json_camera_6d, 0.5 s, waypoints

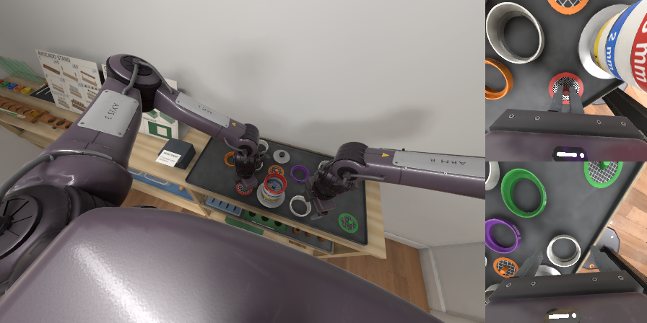R 250 158 612, 0 54 84, 16 83 -53, 95. L 10 101 689, 0 53 85, 42 77 -49, 12. Base. Camera 671, 0 -53 -84
{"right": {"position": [0.250, 0.158, 0.612], "rotation": [0.986, -0.141, 0.085, 0.164, 0.832, -0.530], "gripper": 0.095}, "left": {"position": [0.010, 0.101, 0.689], "rotation": [0.908, -0.355, 0.223, 0.419, 0.767, -0.485], "gripper": 0.012}, "base": [0.000, 0.000, 0.000]}

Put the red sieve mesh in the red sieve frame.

{"right": {"position": [0.250, 0.158, 0.611], "rotation": [0.986, -0.141, 0.085, 0.165, 0.832, -0.530], "gripper": 0.095}, "left": {"position": [0.030, 0.040, 0.582], "rotation": [0.908, -0.354, 0.223, 0.418, 0.768, -0.486], "gripper": 0.008}, "base": [0.000, 0.000, 0.000]}
